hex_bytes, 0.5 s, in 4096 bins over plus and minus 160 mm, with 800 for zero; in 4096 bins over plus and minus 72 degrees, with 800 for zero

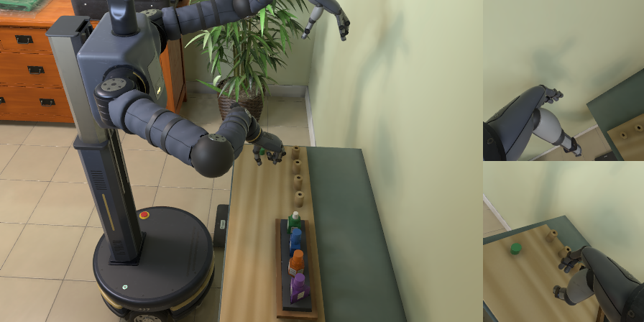R 98 888 1005, 0 100 0, 96 0 29, 34, tips 15 22 124, 24 71 125, 6 71 125, -10 40 66, -22 39 60. L 257 535 1175, 0 100 0, -100 0 3, 96, tips 15 12 123, 21 -106 124, 4 -106 125, -13 -107 122, -28 -104 102. Base. Camera 985, 1 66 75, 100 -2 0

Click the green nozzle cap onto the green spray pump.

D2F91F8E880380272CA5F800800800800800800800800800800800800800800800800800800800800800000800800800800800800800800800800800800800800800800800800
